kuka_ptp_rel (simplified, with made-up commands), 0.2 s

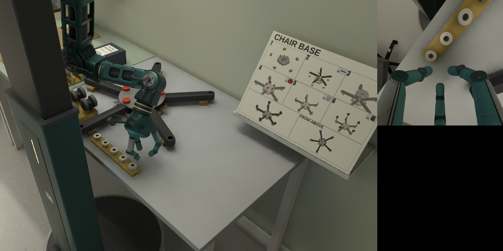R joints 67 -17 110 -39 -98 -83, 89 -195 852, 1 0 -100, 98 21 1, 36, tips 0 -26 152, 23 13 152, -23 13 153. Torso joints 809. Base. Camera -430 -895 1640, 57 55 -61, 71 -70 4

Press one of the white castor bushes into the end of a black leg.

PTP_REL {A1 6.51, A2 -0.66, A3 -0.14, A4 -0.05, A5 0.53, A6 0.42}
GRIP(36.4)
